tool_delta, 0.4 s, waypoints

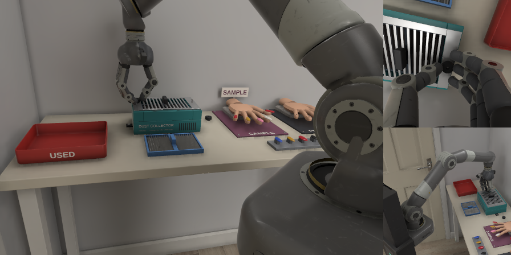R -171 237 860, 0 100 0, -93 0 -38, 20, tips 0 -21 176, 30 14 176, 0 22 179, -30 14 176. Base. Camera 347, 2 37 93, 100 -6 0

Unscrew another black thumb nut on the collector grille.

R500501501500500402486t500509497i500501500m500490497r500500500 B500500500
